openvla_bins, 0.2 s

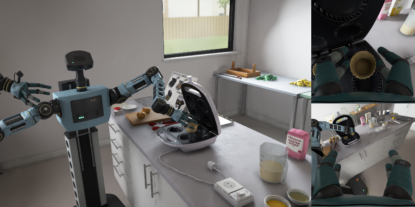R -531 -33 1160, 93 33 18, -1 50 -87, 112, tips 19 -66 131, 19 66 131, -19 66 131, -19 -66 131. L 214 109 1437, 88 44 16, 3 30 -95, 65, tips 19 40 131, 19 -41 131, -19 -40 131, -19 40 132. Base. Camera 700, -5 -95 -30

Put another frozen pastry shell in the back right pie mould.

128 128 128 128 128 128 255 128 128 128 128 128 128 128 128 128 128 128 128 143 129 136 128 130 129 148 128 128 128 128 128 128 128 128 128 128 128 128 128 128 128
